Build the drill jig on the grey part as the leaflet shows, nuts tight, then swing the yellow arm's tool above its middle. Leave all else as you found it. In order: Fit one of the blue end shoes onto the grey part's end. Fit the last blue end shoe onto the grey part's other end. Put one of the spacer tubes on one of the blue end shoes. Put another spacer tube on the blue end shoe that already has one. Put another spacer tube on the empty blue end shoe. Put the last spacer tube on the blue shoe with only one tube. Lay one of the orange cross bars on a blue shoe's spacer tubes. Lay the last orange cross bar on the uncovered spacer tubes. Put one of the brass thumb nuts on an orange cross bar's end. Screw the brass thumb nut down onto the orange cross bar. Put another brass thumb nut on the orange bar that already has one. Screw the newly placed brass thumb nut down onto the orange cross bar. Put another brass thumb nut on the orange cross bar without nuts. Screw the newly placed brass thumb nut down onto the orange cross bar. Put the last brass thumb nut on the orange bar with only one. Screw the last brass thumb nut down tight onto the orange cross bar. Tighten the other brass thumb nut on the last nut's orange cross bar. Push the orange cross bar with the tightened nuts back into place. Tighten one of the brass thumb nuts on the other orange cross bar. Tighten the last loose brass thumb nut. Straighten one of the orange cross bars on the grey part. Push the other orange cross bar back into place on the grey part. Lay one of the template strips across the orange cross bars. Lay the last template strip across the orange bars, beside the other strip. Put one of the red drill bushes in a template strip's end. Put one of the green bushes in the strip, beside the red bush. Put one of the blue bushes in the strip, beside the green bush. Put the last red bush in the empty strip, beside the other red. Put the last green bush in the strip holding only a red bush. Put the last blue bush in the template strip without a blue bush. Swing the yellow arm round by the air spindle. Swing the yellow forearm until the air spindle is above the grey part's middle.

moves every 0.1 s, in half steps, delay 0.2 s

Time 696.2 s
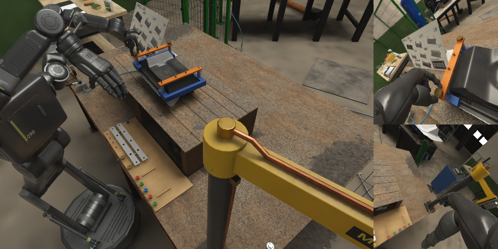C546 R431613399500600500594500466096t515488623i521606624m504606625r487607622l472604602e367593346 L415673561501600501485501401002t501465625i530440626m506456575r491459567l479460561e333612544

Lt509508500i491492500
Lt515508500i485492500
Lt515506500i487495500
Lt509500499i492501499
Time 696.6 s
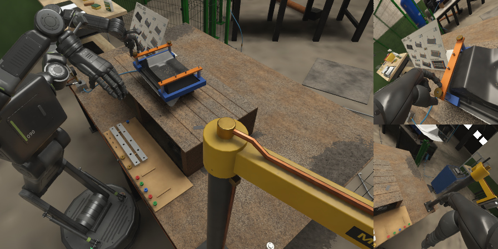C546 R431612399500600500594500466096t515488623i521606624m504606625r487607622l472604602e367593346 L415673561501600501485501401012t505472625i525433626m506456575r491459567l479460561e333612544

Lt504494499i498507499
Lt501491499i501510499
Lt499492499i501508499
Lt498494499i501507499
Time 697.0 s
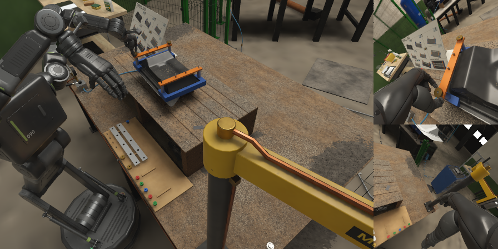C546 R431612399500600500594500466096t515488623i521606624m504606625r487607622l472604602e367593346 L415673561501600501485501401012t516472624i515434625m506456575r491459567l479460561e333612544

Lt497494499i502507499
Lt495493498i504507498
Lt494492498i506508498
Lt493491499i506509498
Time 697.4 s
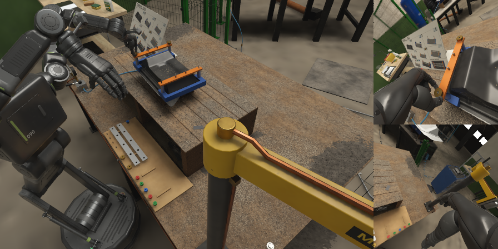C546 R431613399500600500594500466096t515488623i521606624m504606625r487607622l472604602e367593346 L415673561501600501485501401011t514471625i517435626m506456575r491459567l479460561e333612544

Lt494490499i505510498
Lt496490499i504510498
Lt498490499i502510498
Lt496497500i502503500
